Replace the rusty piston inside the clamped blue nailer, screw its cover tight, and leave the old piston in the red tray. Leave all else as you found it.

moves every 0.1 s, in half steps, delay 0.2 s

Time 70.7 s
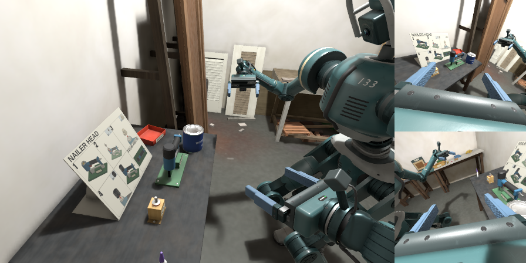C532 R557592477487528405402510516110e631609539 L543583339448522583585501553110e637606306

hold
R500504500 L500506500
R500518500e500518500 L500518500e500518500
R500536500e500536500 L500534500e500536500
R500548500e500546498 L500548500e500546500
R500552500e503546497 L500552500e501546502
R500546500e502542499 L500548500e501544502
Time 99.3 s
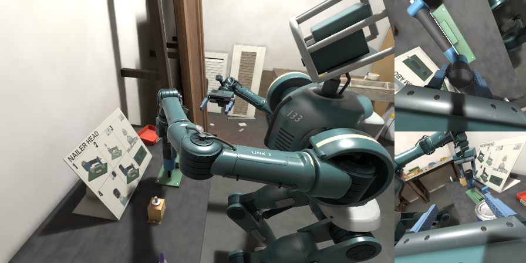C532 R525611472460528412411510544110e614627511 L481627417499600500549501413059e506574345

L500500500500612502500
L500500500500612502500
L500500500500612500500
L500500500498612500500
L500500500500594500500
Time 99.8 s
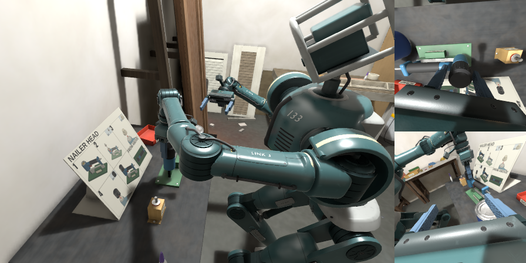C532 R525611472460528412411510544110e614627511 L481627417499600500450500413059e506575345

L500500500500552500500
hold
L500500500500502500500
hold
hold
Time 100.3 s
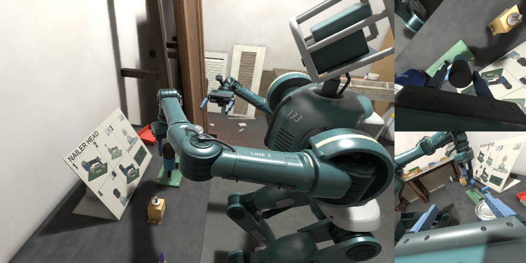C532 R525611472460528412411510544110e614627511 L481627417500600500412500452059e506575345

L500500500500500500460
L500500500500500500460
L500500500500500500460
L500500500500500500460
L500500500500500500490
L500500500500500500490
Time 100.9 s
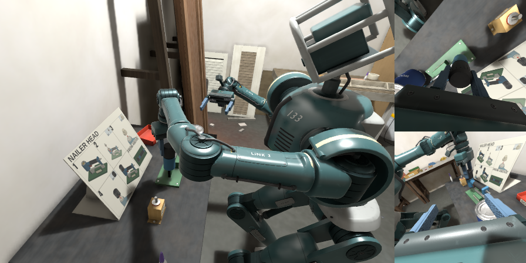C532 R525611472460528412411510544110e614627511 L481627417500600500412500452045e506575345

L500498500500482500490
L500496500500440500500
L500494500500404500500
L500494500500390500500
L500494500500388500500
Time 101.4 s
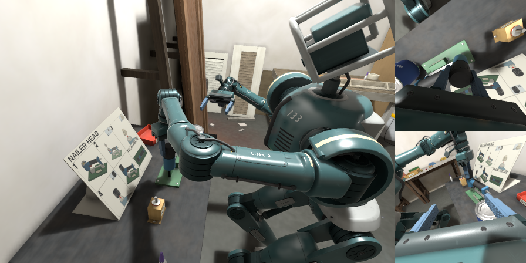C532 R525611472460528412411510544110e614627511 L481627417499600500430500428045e506575345

L500494500500386500500e501484502
L500494500500388498500
L500494500500390498500
L500494500500388498500
L500494500500388498500
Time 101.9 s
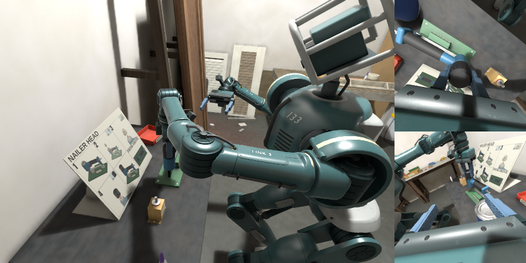C532 R525611473460528412411510544110e614628511 L481627417499600500526500404045e506573345

L500494500502388499500
L500494500502390499500
L500494500502390499500
L500494500502388499500
L500494500502388500500
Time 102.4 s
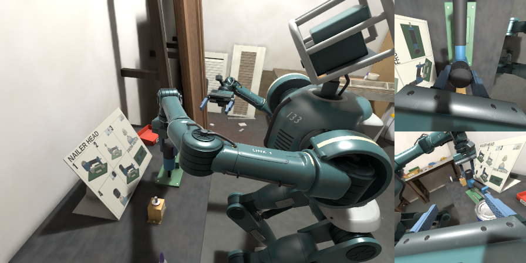C532 R525611473460528412411510544110e614628511 L481627417499600500596501474045e507572346

L500494500502388500500
L500494500502388500500
L500494500502390500500
L500494500502388500500
L500494500502388500500
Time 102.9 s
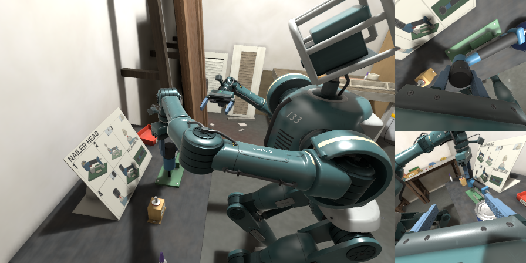C532 R525611472460528412411510544110e614628511 L481627417500600499571501570045e507571346

L500494500502388500500
L500494500502388500500
L500494500502388500500
L500494500502388500500
L500494500502388500500
